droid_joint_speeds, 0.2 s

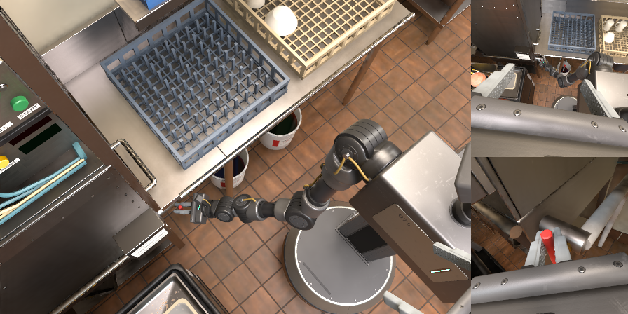R joints 18 -6 67 56 -10 4 -29, 499 -577 737, 64 -66 -39, -71 -71 3, 15. L joints 148 19 -66 86 -67 49 -70, 308 -32 1667, 9 -74 -66, -99 3 -17, 110. Torso joints 867. Camera 540 -182 2305, -21 -25 -95, -77 64 0

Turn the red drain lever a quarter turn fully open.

[0.00, 0.02, 0.00, -0.03, 0.00, 0.01, 0.00, 1.00, 0.00, -0.01, -0.01, -0.01, 0.00, 0.00, 0.00, 0.00, 0.000]
